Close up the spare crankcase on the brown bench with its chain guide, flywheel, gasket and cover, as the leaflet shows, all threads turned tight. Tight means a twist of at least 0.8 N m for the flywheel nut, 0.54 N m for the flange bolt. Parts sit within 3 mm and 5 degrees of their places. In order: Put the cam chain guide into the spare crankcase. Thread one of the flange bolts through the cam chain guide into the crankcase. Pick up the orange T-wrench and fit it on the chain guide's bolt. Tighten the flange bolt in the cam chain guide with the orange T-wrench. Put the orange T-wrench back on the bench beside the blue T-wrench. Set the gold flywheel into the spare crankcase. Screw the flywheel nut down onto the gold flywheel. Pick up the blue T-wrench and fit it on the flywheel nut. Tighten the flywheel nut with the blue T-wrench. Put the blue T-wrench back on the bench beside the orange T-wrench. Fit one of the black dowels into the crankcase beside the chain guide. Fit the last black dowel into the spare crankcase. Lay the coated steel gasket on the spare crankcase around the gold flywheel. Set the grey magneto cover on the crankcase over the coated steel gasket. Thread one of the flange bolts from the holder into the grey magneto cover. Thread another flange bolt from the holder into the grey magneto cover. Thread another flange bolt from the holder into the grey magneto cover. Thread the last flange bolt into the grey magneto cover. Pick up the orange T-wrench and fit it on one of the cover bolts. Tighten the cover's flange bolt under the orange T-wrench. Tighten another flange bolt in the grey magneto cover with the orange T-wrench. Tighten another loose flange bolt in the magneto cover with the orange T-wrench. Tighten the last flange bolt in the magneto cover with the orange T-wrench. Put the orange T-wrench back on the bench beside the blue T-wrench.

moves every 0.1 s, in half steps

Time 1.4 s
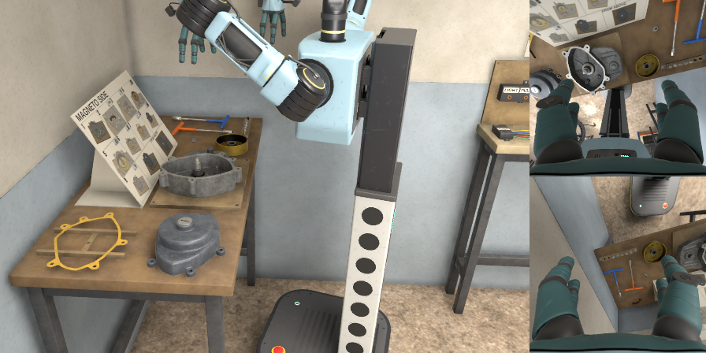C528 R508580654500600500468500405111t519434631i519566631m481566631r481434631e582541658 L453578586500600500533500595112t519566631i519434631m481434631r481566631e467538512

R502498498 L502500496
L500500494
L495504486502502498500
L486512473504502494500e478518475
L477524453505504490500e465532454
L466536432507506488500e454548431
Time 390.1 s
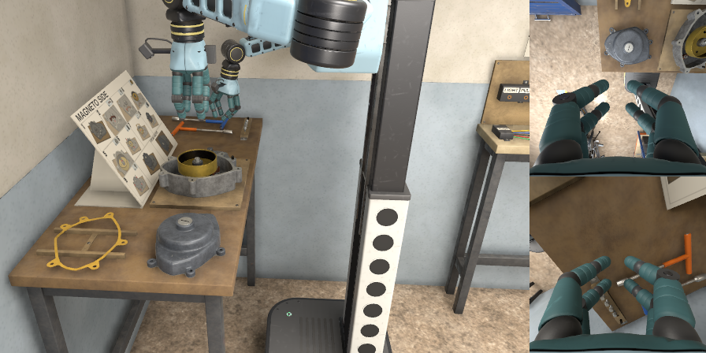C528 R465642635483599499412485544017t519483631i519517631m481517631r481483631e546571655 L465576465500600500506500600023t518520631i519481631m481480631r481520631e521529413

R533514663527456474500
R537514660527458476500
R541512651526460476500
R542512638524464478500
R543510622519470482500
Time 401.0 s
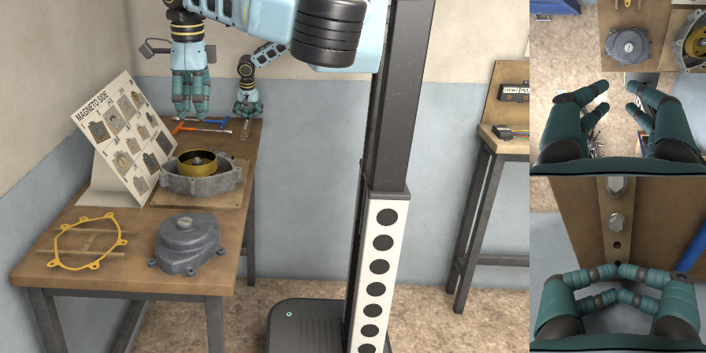C528 R485665686501598519400500506000t519493609i519508608m481506609r481493609e544567657 L465576465500600500506500600023t518520631i519481631m481480631r481520631e521529413

Rm500497498
hold
hold
R502498500
R502494500
R502488500
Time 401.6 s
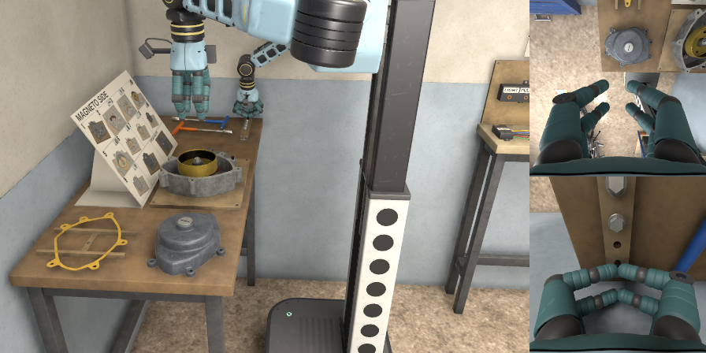C528 R485665686501598519400500506000t519493608i519508608m481506608r481494608e544567657 L465576465500600500506500600023t518520631i519481631m481480631r481520631e521529413

R502482500
R502478500
R501474496500498500500
R496464480500492500500t500501500i500498499m500498499r500501499
R485450458500482500500m500499499
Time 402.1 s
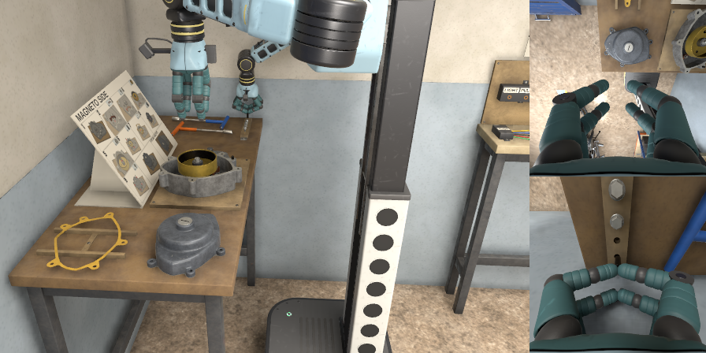C528 R484659684501598519400500504000t519493609i519508609m481506609r481493608e545563660 L465576465500600500506500600023t518520631i519481631m481480631r481520631e521529413

R474444428500468500500
R465442403500454500500t500502499
R459446386500444500500m500498499
R455450379498440500500i500497499r500502499
R454456375498438500500i500497498m500497498
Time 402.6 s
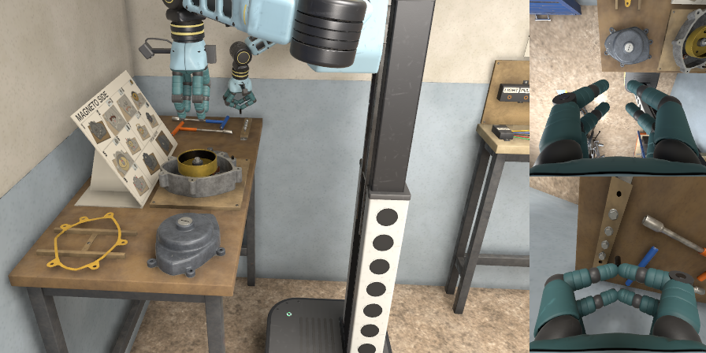C528 R476648663494598519405500469000t519493609i519508609m481506609r481493608e545556663 L465576465500600500506500600023t518520631i519481631m481480631r481520631e521529413

R452458371498440500500t500502498i500496497r500503498
R452462371498440500500t500503498m500497498
R452464371498440500500
R452466371500440500500
R452468371500440500500
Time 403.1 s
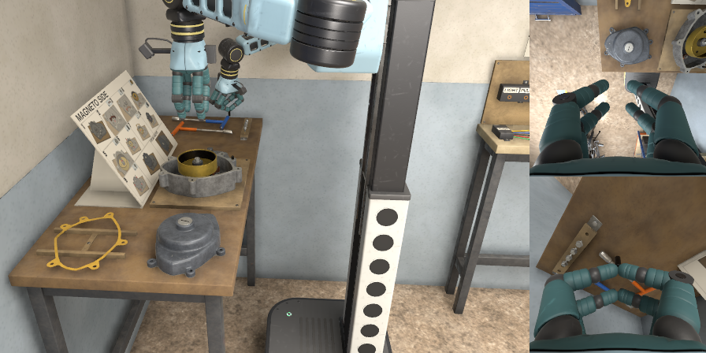C528 R465640636487598514428500431000t519493609i519508609m481506608r481493608e540564659 L465576465500600500506500600023t518520631i519481631m481480631r481520631e521529413

R452470371500440500500
R451472369498440500500
R451474369498440500500t500502499i500496498
R451476369498440500500i500497498m500498499r500502499
R454478371498440500500
